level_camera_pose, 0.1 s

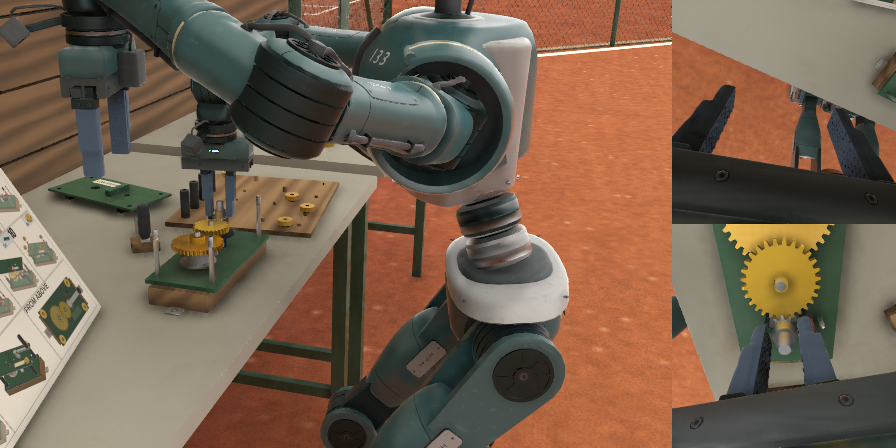R -187 451 1262, 0 100 1, -100 0 10, 24. L -247 242 849, 0 100 0, 6 0 100, 80. Base. Camera 559, 1 35 94, 100 -2 0
R453613565500600501400500510024 L438560462500600500506500600080 B500500500

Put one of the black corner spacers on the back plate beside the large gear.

R452607567500600501400500510024
